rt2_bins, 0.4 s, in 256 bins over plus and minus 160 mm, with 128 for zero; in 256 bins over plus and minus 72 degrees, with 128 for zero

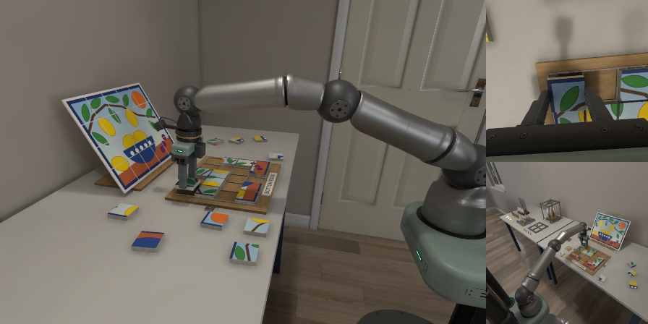R 761 94 48, 7 0 -100, 0 -100 0, 53. Base. Camera 445 789 415, 20 -90 -38, -97 -23 2

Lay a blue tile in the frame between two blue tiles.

0 128 128 125 128 128 128 162 128 128 128
